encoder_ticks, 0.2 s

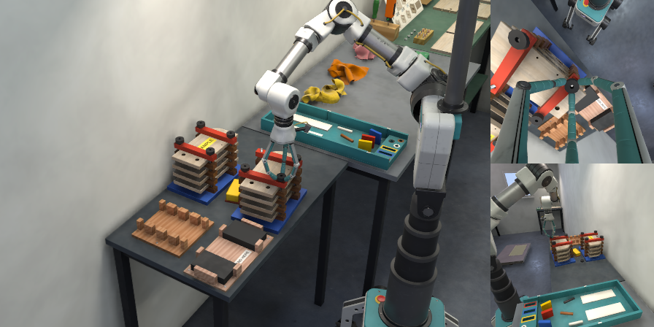R joints 127 10 -130 94 -53 61 152, 480 51 198, 0 0 -100, 2 100 0, 28, tips 0 -21 199, 17 10 198, -18 9 199. Torso joints 352. Base. Camera 227 1748 1437, 18 -80 -57, -98 -22 0
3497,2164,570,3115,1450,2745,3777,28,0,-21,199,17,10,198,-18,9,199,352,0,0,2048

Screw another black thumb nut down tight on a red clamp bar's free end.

3452,2191,632,3107,1388,2791,3435,30,0,-22,199,19,11,198,-19,11,199,352,0,0,2048
